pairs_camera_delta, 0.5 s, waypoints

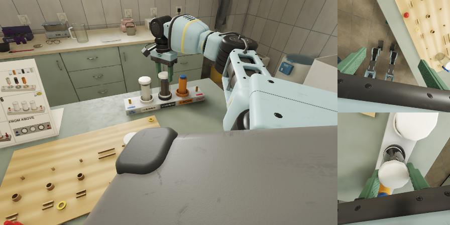R -19 -162 758, 3 77 63, -77 -39 51, 55. L -301 105 166, 0 77 64, 34 -60 72, 110. Base. Head -70 40. Camera 505, 0 -77 -64

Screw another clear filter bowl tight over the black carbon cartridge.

R: position x=-2 y=+2 z=+2 rotation rx=+1.3 ry=+47.5 rz=+39.6 grip=-10 | L: position x=-1 y=-1 z=+1 | base forward=+0 left=+0 turn_left=+0.0 | head pan=+0.1 tilt=+0.0
